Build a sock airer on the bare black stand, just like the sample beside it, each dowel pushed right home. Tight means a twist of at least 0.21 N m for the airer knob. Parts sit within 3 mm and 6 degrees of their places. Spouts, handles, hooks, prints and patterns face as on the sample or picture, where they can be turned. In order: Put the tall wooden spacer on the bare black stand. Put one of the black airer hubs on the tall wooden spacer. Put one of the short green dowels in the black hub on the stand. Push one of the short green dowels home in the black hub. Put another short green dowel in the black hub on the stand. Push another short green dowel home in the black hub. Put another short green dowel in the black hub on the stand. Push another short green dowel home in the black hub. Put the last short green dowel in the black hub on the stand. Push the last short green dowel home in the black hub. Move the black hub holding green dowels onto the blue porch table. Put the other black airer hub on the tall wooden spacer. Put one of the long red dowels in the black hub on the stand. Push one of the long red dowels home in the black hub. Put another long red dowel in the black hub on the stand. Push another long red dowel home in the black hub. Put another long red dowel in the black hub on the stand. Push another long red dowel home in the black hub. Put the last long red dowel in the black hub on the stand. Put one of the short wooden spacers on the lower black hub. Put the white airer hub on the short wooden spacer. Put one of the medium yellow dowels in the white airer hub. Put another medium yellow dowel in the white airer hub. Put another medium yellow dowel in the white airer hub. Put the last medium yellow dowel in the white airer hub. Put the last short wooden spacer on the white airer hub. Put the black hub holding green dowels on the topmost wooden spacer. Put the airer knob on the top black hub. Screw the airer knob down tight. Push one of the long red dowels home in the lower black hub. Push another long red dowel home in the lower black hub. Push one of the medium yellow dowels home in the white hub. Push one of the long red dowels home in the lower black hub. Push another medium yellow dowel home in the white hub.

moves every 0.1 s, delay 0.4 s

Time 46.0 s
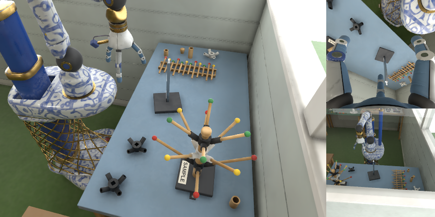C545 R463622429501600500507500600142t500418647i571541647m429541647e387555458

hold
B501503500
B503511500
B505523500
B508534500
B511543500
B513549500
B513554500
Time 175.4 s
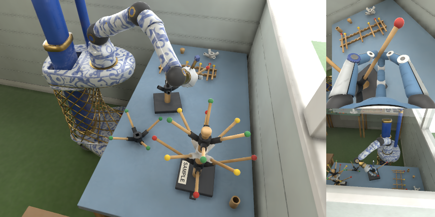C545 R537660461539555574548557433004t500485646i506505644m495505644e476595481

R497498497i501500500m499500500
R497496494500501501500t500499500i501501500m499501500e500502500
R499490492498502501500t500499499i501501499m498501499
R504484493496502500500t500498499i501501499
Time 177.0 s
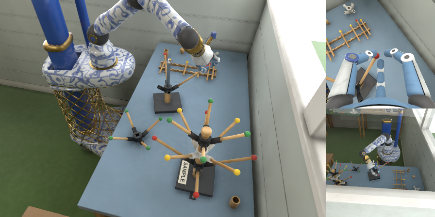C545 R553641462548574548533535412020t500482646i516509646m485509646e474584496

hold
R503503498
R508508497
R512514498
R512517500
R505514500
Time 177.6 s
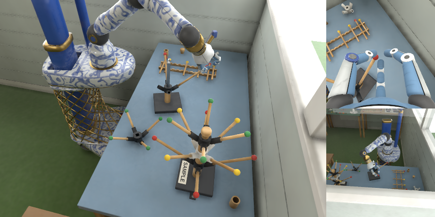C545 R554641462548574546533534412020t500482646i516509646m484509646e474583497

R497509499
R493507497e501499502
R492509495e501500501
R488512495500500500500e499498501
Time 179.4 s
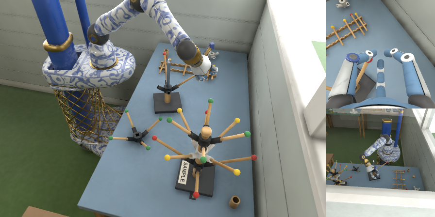C545 R553652460549574546532534412020t500481647i516509646m484509646e477586495

R508489506492493499500
R517498517488489499500
R523507528484486499500
R524513537482484499500
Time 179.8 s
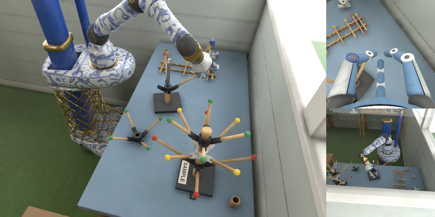C545 R552647457549574546533533412020t500482646i516509646m484509646e476586493

R521518545481482500500e510499540
R517523550481481501500e509500545
R512526552481482502500
R508528553482482503500
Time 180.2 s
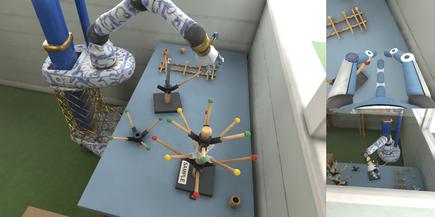C545 R558645463543581540547517413021t500481646i516509646m484509646e478586499

R506529553484483503500
R504530553485483504500
R504532552486483505500
R504533550487484506500e506519538
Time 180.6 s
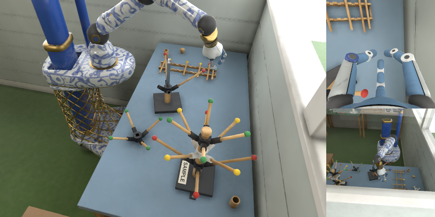C545 R565655484533591526569495428021t500481646i516509646m484509646e481585517

R504533547488485506500
R503531542489487505500
R503528532492489504500
R502525523495492503500
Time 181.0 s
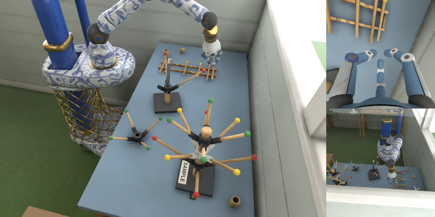C545 R567669506523597512585486450021t500481646i516509646m484509646e482588533

R502519514497495502500
R501513507
R501506502
R500502500
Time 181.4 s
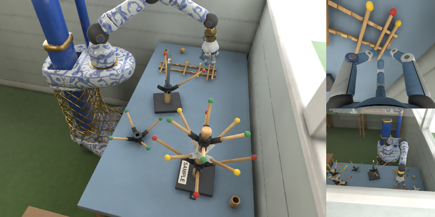C545 R568682523514599500594486470021t500481646i516509646m484509646e485597546

hold
hold
hold
R502505500500499500500
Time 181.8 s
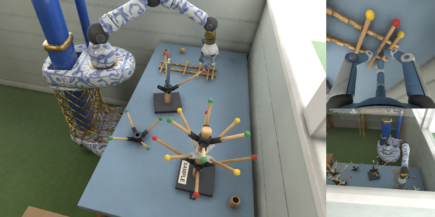C545 R569688527513599498596487475021t500481646i516509646m484509646e486601548

R503510500
R503514500
R502514499501500500500
R502512499
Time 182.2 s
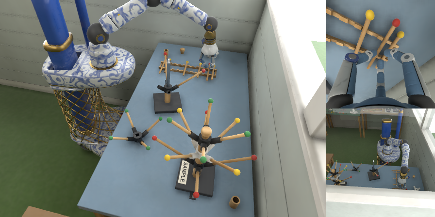C545 R569689527513599498596487475021t500481646i516509646m484509646e486601548

R502509500
R501506500
hold
hold
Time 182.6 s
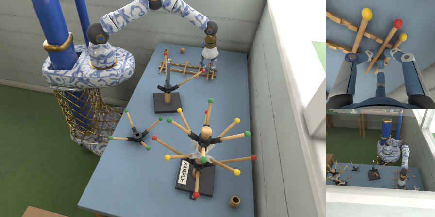C545 R570695527512599499596488475021t500481646i516509646m484509646e488604547

hold
Rt500502500i498499500m502499500
Rt500504500i496498500m503498500
Rt500505500i496498500m504498500
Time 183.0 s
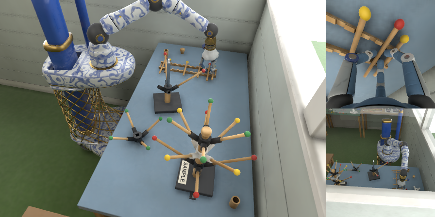C545 R571697527513599499596487475021t500481646i516509646m484509646e489606547

Rt500499500i496498500m504498500
Ri500499500m504498500
Ri501500500m504497500
Rm504497500
Rm504497500
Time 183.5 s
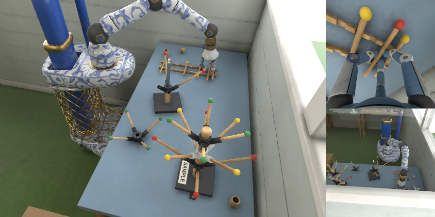C545 R571697527513599499596487475015t500484647i513508647m487508646e489606547

Ri499499499m501499499
Rt500508497i490495495m508495495
Rt500514493i483490490m515491489
Rt500518491i481489487m518488486
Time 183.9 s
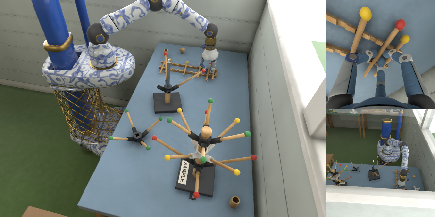C545 R571697527513599499596487475013t500481647i513507647m491506647e489606547

Rm516488488
hold
hold
R499494500m515488488
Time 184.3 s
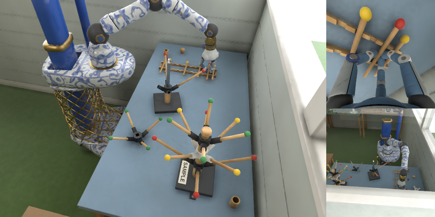C545 R571697527513599499596487475005t500483646i507505644m495505645e489606547

R499486500500499500500
R497476498499498501500e494490502
R493468495498495502500e492485502
R482463490497489505500e488478500
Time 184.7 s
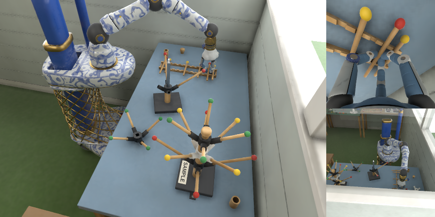C545 R571697527513599499596487475004t500484646i506505644m495504645e489606547

R471461484495483507500
R463460478494477510500m514487489
R458460475494474512500
R457461473495473514500
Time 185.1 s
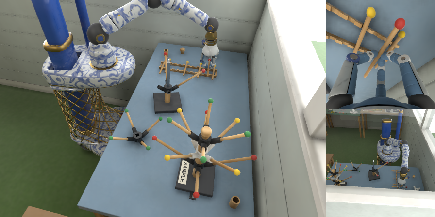C545 R569687526512599498597488479004t500484646i506505644m495504645e487601548

R456461473496472515500t500516492m517489487
R455461472497472516500
R453463471498472516500
R452467470499471517500e478479490
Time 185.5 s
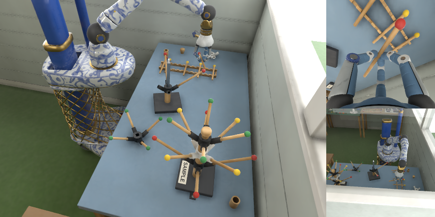C545 R554670517501600492599500511004t500484646i506504643m495504645e478587546

R451471469499471518500
R450478468500471519500
R448485467501471520500
R446494466502472520500
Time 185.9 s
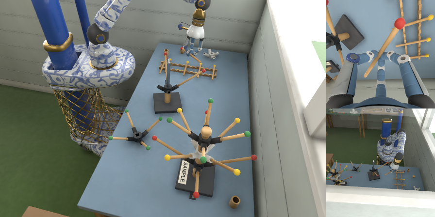C545 R537656507488598486587518545004t500484646i506505643m495505645e468575541

R446502466503473519500
R448510466504474519500
R450515465503476519500e490494492
R454517463503479518500e497498494
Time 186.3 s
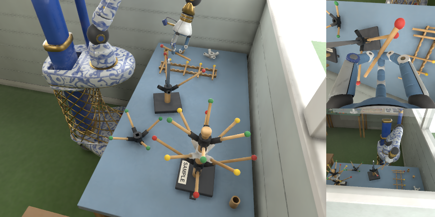C545 R513644491471592475548537580004t500484646i506505643m495505645e458567535

R461516464503482516500
R470515467503485514500
R478513473502489511500
R488511481501493508500
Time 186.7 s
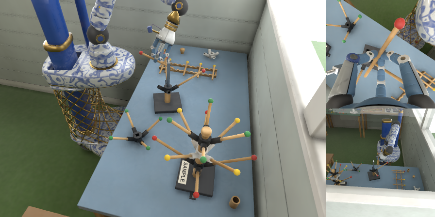C545 R493647478459585467510539591004t500484646i506505643m495505645e450562530

R495508488500496505500
R499504495500498502500
hold
hold
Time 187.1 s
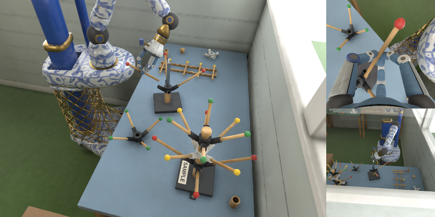C545 R476654462450577460477533592004t500484646i506505643m495505645e452562527

hold
hold
R502503499
R504505499500500499500
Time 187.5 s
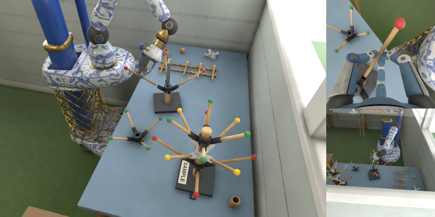C545 R475656459448574458472531591004t500484646i506505643m495505645e455564527

R505505500
R504504501499500499500
R504504501498499499500
R503503500497498499500
R502502501495496499500
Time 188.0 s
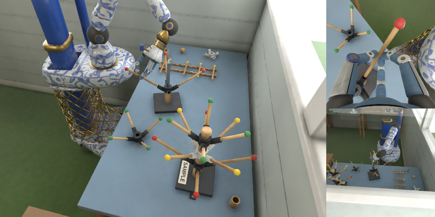C545 R476657458448575458472532591004t500484646i506505643m495505645e456564527

R501502501492493499500
R501502501489492499500
R501502501488491499500
R501501502489491500500
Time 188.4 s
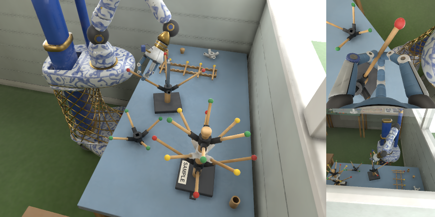C545 R477659459450574455472534589004t500484646i506504643m496505645e457565528

R501501501490493500500
R501501500493495500500
R501501500496497500500
hold
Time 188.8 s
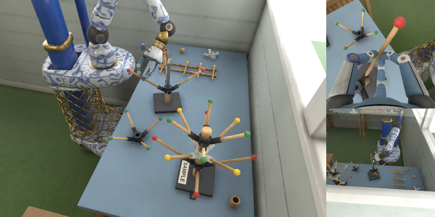C545 R477659458456567440463547580004t500484646i507504643m496504644e455565533

R501500500499499500500
hold
hold
R502501500
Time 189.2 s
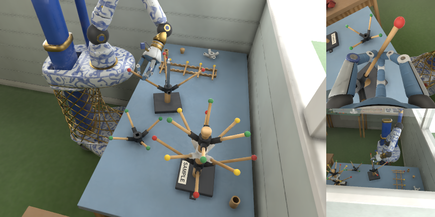C545 R477659458461560430457555571004t500484646i507504643m496504644e455565537

hold
R502501500
R502501500
hold
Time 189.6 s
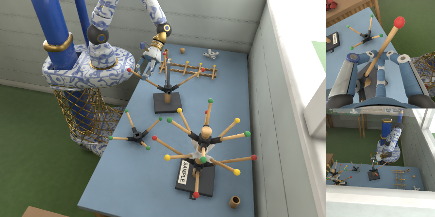C545 R478659459462560429456556571004t500484646i507504643m496504644e455565537

hold
Rt500508496i492495495m508494494
R501500500501499501500t500501500i499500500m501500500
Rt500499500i501500500m499500500
R501500500500501499500t500499500i501501500m498501500
R501498502t500499499i501501499
R501496504t500499499m499501499
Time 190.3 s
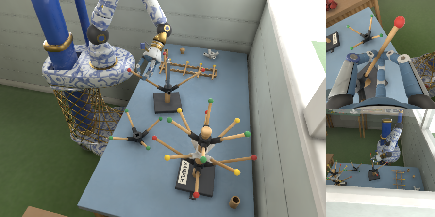C545 R478660458462559429457556571004t500483646i507504644m496504644e455565537

R501491507501500500500m499500500e493496502
R501485509503501500500m499500500e487493498
R492481505506504501500i503502501m494502501e479489488
R482479498509506501500t500501500i505502502m492503501e473486479
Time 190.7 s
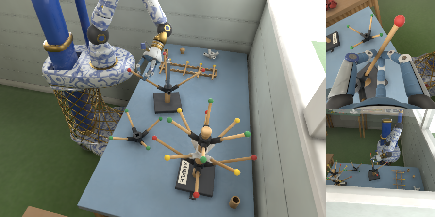C545 R478659459462560430457556571009t500481647i509505644m494506645e455565537

R475475494511508501500t500502501i505503503m493503502
R473473494512509502500i504502502
R476476494510509502500m497501501
R480480494508507502500
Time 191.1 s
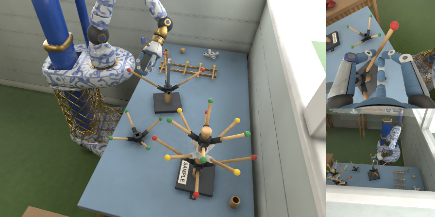C545 R477654462460563433458552574012t500480646i510506644m492506645e449562535

R487486497506505502500t500499500
R492492498504503502500
R497496499
hold
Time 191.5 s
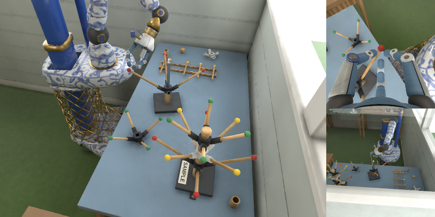C545 R467644460453571448466540585019t500482647i515509646m486509646e435556524

hold
hold
hold
R496503501
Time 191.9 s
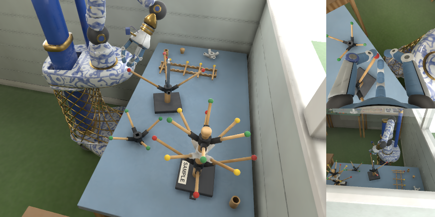C545 R462639459449574457471532590021t500481647i515509646m484509647e432555522

R492506503500499499500
R487511503500498499500
R485516501500498499500
R491515500
R498511499
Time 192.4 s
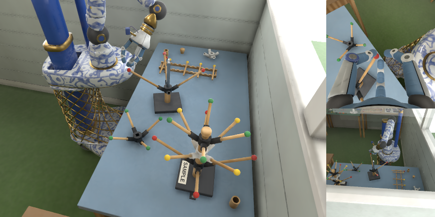C545 R462640459448574457471532590021t500481647i515509646m484509647e431555522

R502509499
R503509498500499499500
R504509497500498498500
R507511497
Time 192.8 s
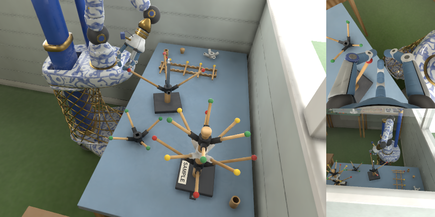C545 R457645460450575455469533589021t500481647i515509646m484509647e427555519

R512512498501498499500
R517511501
R516509502t500501499
R513507501
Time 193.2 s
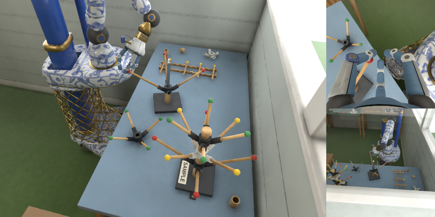C545 R457649459451575455469533589021t500481647i515509646m484509647e431555521

Rt500501500
hold
hold
R500500500t500499500
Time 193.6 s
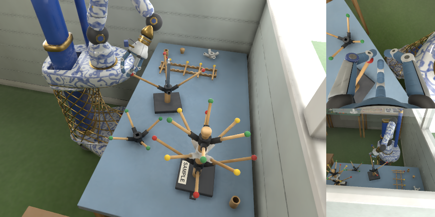C545 R461653459452575455468533589021t500481647i515509646m484509647e438557524

R501499501t500497500i503502500m498501500
R502496502t500491500i508504500m493504500
R505492505t500490500i509505500m491505500
R509486509
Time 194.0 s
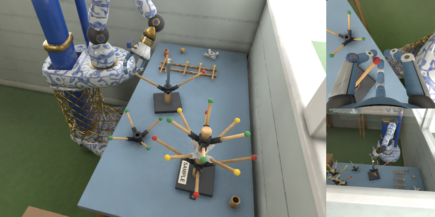C545 R463654459453576455467533589020t500482647i515509646m484509647e440558525

R511482511
R509485509
R507490506
hold
